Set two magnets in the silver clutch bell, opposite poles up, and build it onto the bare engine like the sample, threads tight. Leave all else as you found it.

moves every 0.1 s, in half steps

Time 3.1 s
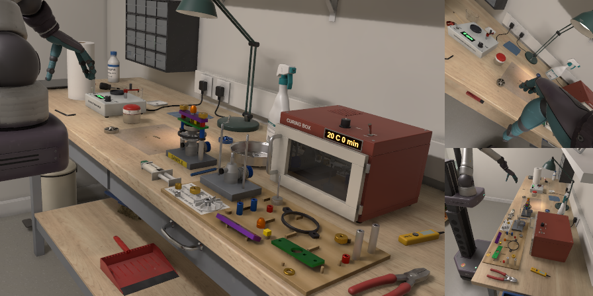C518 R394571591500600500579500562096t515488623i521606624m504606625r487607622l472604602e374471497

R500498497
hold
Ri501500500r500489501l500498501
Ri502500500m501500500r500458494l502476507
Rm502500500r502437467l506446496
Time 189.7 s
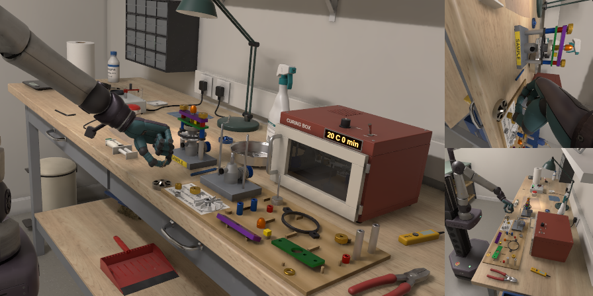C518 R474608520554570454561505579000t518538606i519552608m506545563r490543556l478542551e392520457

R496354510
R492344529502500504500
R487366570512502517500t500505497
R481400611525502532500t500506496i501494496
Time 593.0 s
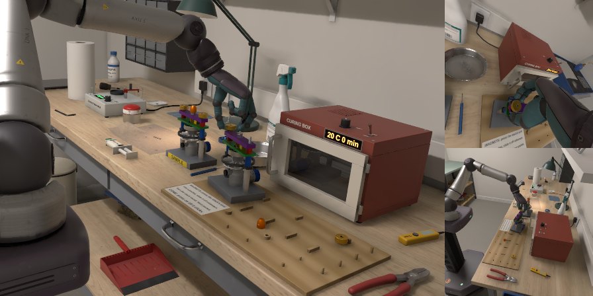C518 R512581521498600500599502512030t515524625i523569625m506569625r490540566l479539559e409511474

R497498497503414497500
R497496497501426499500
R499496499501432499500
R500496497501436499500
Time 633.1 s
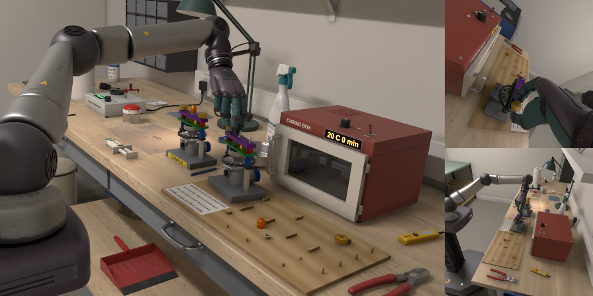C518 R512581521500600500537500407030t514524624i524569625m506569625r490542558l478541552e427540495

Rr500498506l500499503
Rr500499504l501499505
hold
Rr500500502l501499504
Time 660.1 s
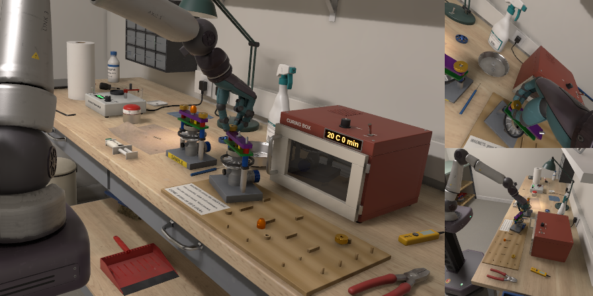C518 R512581522499600500584500554016t514531624i523562625m506562625r490544555l478542551e424495457

Rt509524491
hold
hold
R498498496500514500500
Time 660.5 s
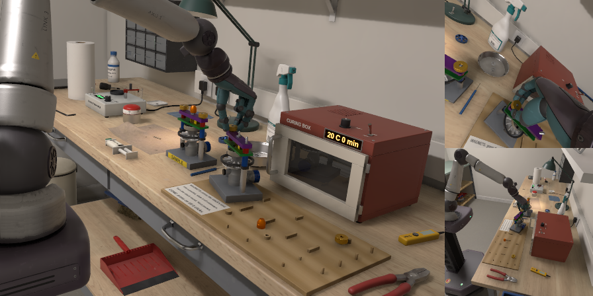C518 R512581522499600500584500554016t516531624i523562625m506562625r490544555l478542551e424495457

R498498496500526500500
R497498497499524499500
R498498496500516497500
hold
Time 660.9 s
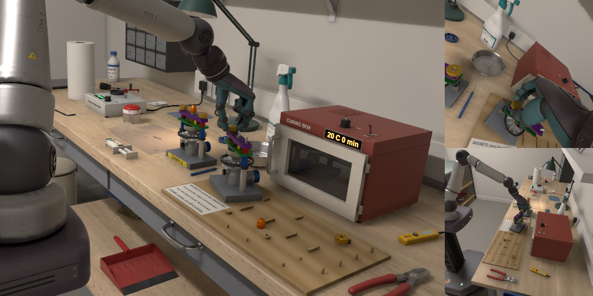C518 R512581522500600500589500545016t516531624i523562625m506562625r490544555l478542551e420498460

Rt506524491
hold
R500498497
hold
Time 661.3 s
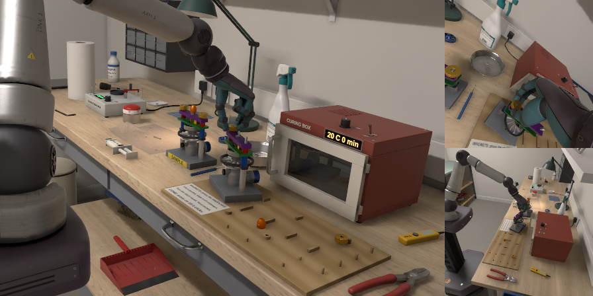C518 R512581522501600500590499544016t516531624i523562625m506562625r490544555l478542551e420498461

hold
R500498497501516501500
R498498496501526501500
R497498497500526500500
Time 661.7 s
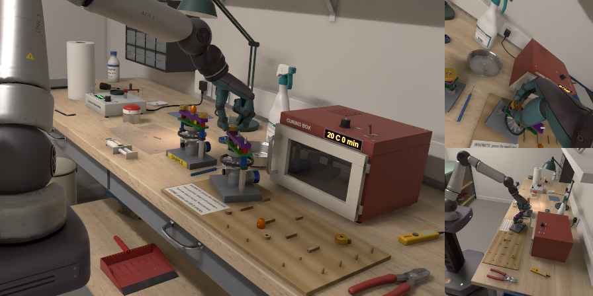C518 R512581522500600500593500537016t516531624i523562625m506562625r490544555l478542551e418500463

hold
hold
hold
hold
hold
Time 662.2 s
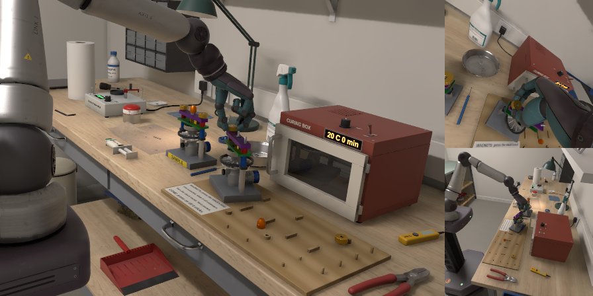C518 R512581522500600500595500532016t515531624i523562625m506563625r490544555l478542551e416502465

R500498497500514500500
R500496497500526500500
R500496497500526500500
hold
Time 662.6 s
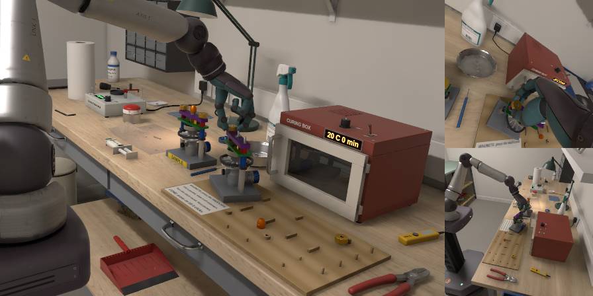C518 R512581522500600500597500524016t515531624i523562625m506563625r490544555l478542551e413504468

hold
hold
hold
hold
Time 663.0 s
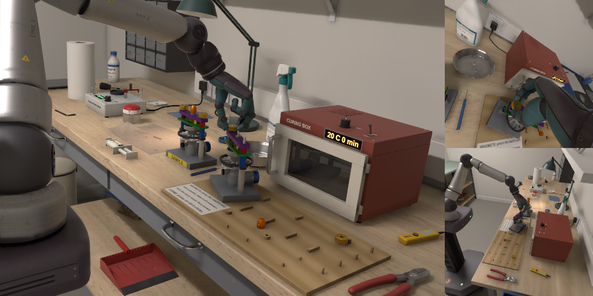C518 R512581522500600500598500521016t515531624i523562625m506563625r490544555l478542551e413505469

R498498496500514500500
R498498496500526500500
R498498496500526500500
hold
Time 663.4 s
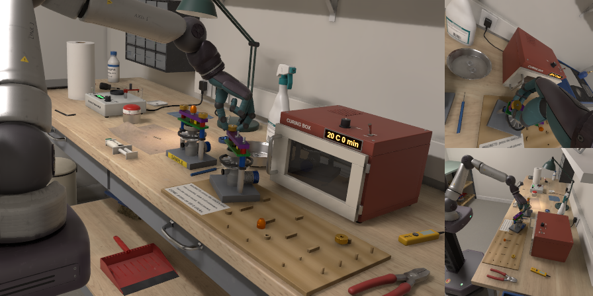C518 R512581522500600500599500513016t515532624i523562625m506563625r490544555l478542551e411508472

hold
Rm499486493
hold
hold
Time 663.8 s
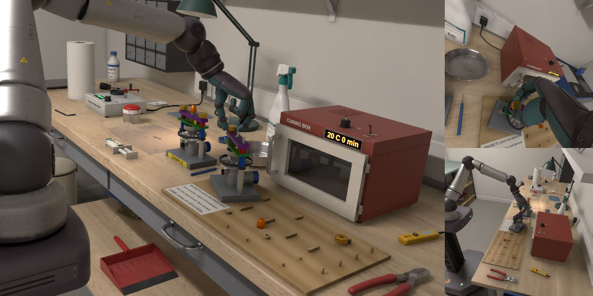C518 R512581522500600500600500509016t515532624i523562625m506563625r490544555l478542551e410509472

hold
R498498496500514500500
R498498496500526500500
R498498496500526500500
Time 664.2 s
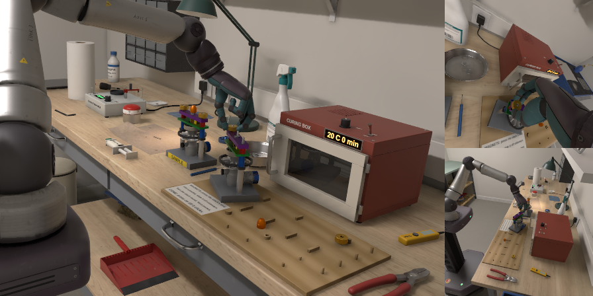C518 R512581522500600500600500503016t514532624i523562625m506563625r490544555l478542551e410511474

hold
hold
hold
hold
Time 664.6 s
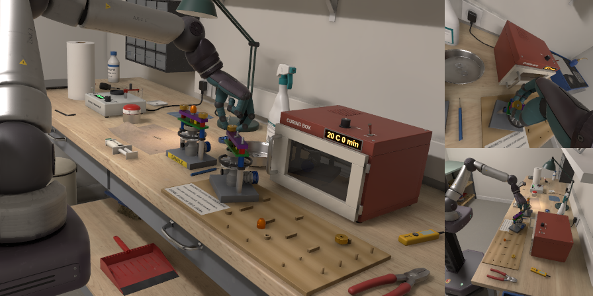C518 R512581522500600500600500496014t520533624i523561625m506563625r490544555l478542551e409513476

Rt501521493m500484493
hold
Rt499521493
R498498496500502500500
R498498496500514500500
R498498496500526500500
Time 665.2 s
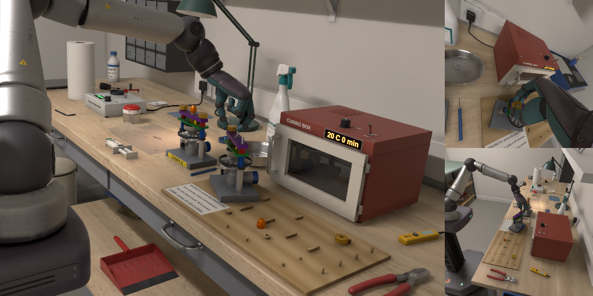C518 R512581522500600500600500495015t519533625i523561625m507563625r490544555l478542551e409514476

R498498496500524500500t498521492i498489497
R498498493500516500500
R498498493
hold
